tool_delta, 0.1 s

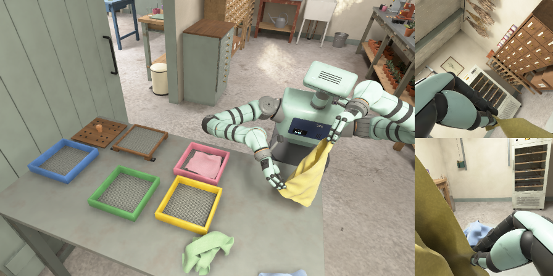R 302 667 563, 70 61 -37, -42 -6 -91, 0, tips 11 33 105, 16 41 105, 4 39 105. L 399 452 569, -37 83 -41, 58 55 59, 0, tips 12 -35 105, 19 -41 105, 4 -41 105. Base. Camera 858, 3 63 77, 100 -4 0

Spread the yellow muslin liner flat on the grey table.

R500504480495485495500t503516494i500489495m500496498 L482508507496497500500t502483494i497511495m500504498 B500500500
